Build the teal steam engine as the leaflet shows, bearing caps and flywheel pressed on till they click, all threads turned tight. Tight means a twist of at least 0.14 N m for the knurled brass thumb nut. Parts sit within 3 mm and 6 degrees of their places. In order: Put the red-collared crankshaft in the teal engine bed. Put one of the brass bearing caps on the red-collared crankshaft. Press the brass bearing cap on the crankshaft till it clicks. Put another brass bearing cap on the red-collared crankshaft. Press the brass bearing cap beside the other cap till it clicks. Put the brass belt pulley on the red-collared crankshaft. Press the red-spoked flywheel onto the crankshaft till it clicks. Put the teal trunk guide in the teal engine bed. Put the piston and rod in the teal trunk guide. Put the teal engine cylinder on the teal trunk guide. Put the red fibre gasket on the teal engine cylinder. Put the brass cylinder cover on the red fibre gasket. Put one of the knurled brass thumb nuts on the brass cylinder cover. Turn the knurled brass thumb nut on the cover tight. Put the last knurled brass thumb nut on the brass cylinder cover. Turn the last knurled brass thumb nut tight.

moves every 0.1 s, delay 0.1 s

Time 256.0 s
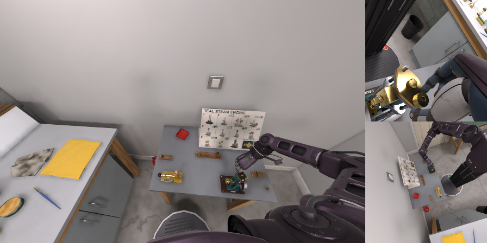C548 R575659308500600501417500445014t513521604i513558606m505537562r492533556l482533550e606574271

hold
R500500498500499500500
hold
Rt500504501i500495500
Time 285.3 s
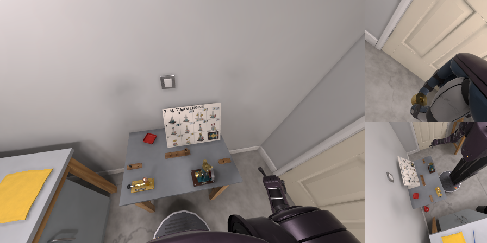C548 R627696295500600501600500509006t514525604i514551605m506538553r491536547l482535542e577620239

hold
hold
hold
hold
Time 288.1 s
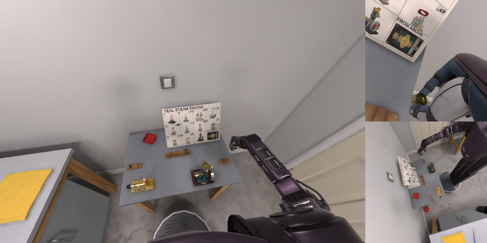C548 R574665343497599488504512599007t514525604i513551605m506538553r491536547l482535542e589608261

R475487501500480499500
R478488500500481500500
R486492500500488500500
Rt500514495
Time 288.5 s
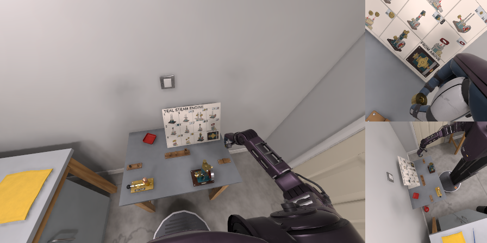C548 R565660344502599488477512596007t514525604i513551605m506538553r491536547l482535542e590605264

hold
hold
R491495497500493500500
R483491495500485500500
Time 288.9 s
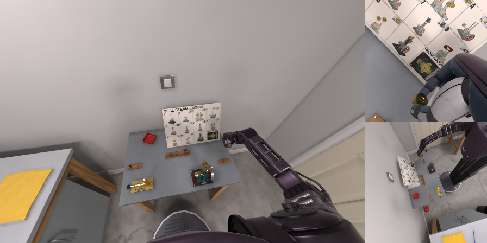C548 R564659344502599488473512595006t513525604i513551605m506538553r491536547l482535542e590605265

R479489493501480499500
R480489493501480499500
R479489492500480499500
R480490491500480499500
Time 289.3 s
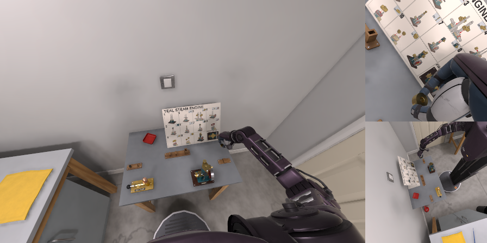C548 R557655342506599490451512586006t513525604i513551605m506538553r491536547l482535542e592603266

R481490491500480499500
R481490490500480500500
R483490488500480500500
R484491486501480500500
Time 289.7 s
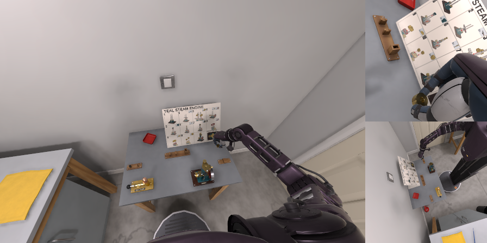C548 R549651339510599492429512569006t513525604i513551605m506538553r491536547l482535542e593600268

R485492484501480501500
R485492483500480501500
R486491483500480501500
R487491483500480501500
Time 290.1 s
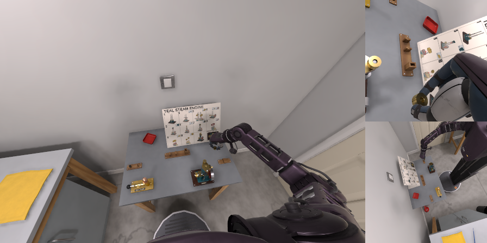C548 R543648333511599497412511547006t513525604i513551605m506538553r491536547l482535542e594598269

R487492482500480501500
R487492481500481502500
R488492479500481502500
R490492478500481503500e506492501
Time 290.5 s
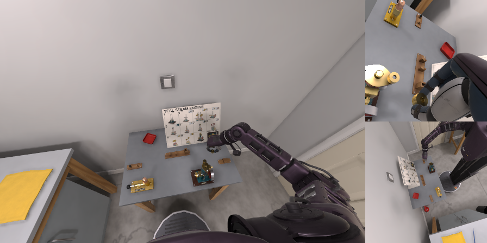C548 R538645326510600500403510521006t513525604i513551605m506538553r491536547l482535542e595597270

R491492477499480503500e508488502
R492492476499480504500e507489501
R492492476499480504500e506490501
R492495476499481504500e506490502
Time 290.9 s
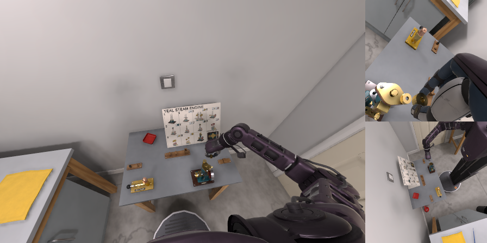C548 R535641317505600502400505493006t513525604i513551605m506538553r491536547l482535542e598593270

R493508479499483503500e502496501
R494522482500486503500
R496534489500491502500
R498536495
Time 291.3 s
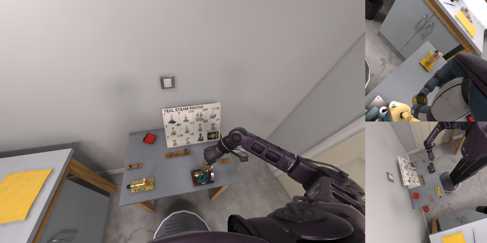C548 R532644308500600502405500469006t513525604i513551605m506538553r491536547l482535542e598592270

R499524499
hold
R499501500
hold
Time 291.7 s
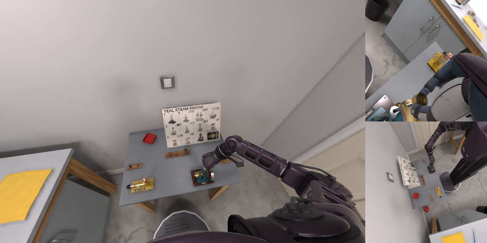C548 R532654307499600502406500466006t513525604i513551605m506538553r491536547l482535542e596596269

hold
R499502500497500501500
R499505500495500502500
R499506500495500502500
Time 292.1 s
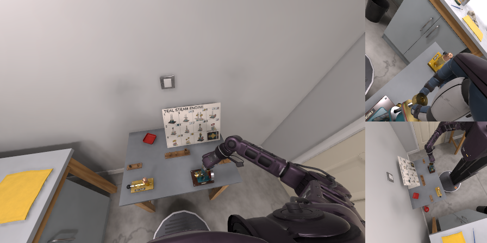C548 R532655307498600500406498466006t513525604i513551605m506538553r491536547l482535542e596597269

R499505500
R499504500
R499504500
hold
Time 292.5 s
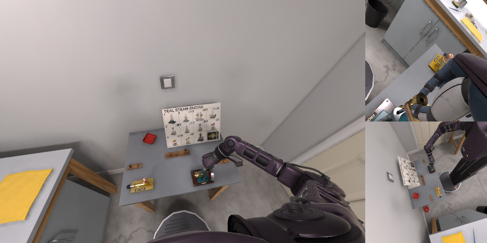C548 R532657307497600497406496466006t513525604i513551605m506538553r491536547l482535542e594598270

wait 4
R499499499
hold
hold
R499500499
R499502499
hold
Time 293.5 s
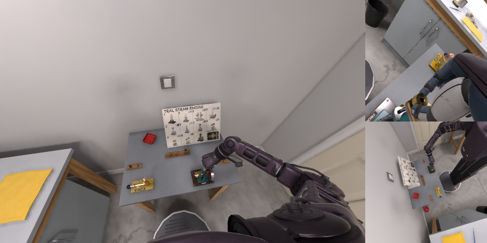C548 R532658307497600497406496466006t513525604i513551605m506538553r491536547l482535542e594598269

hold
hold
R499501499500504500500
R499501499500508500500
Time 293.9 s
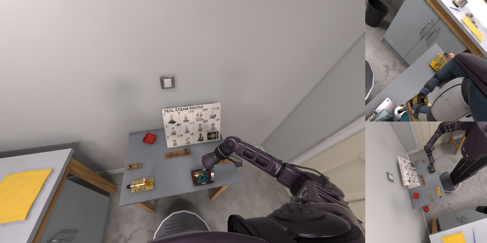C548 R532658307497600497406496467006t513525604i513551605m506538553r491536547l482535542e594599270

R499501499500514500500
R499501499500517500500
R499500499500519500500
R499500499500520500500
